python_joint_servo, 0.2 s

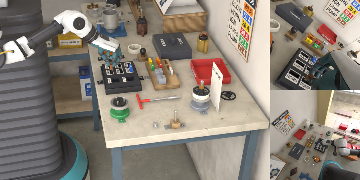R joints -16 29 129 15 -70 23, 375 -309 77, 6 2 -100, 100 -6 6, 2, tips 15 40 124, 24 57 125, 7 57 125, -10 42 56, -22 42 51. Torso joints 425. Base. Camera 144 -1679 895, 19 80 -56, 97 -24 -1
arm.servo_j([-0.279, 0.504, 2.254, 0.262, -1.227, 0.400])
arm.gripper.move(0.002)
arm.move_thumb(0.015, 0.040, 0.124)
arm.move_index(0.024, 0.057, 0.125)
arm.move_middle(0.007, 0.057, 0.125)
arm.move_ring(-0.010, 0.042, 0.056)
arm.move_little(-0.022, 0.042, 0.051)
torso.move(0.425)
base.move(0.000, 0.000, 0.000)

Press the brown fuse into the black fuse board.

arm.servo_j([-0.278, 0.499, 2.249, 0.260, -1.225, 0.396])
arm.gripper.move(0.000)
arm.move_thumb(0.024, 0.088, 0.088)
arm.move_index(0.018, 0.029, 0.110)
arm.move_middle(0.004, 0.029, 0.107)
arm.move_ring(-0.011, 0.042, 0.057)
arm.move_little(-0.021, 0.041, 0.052)
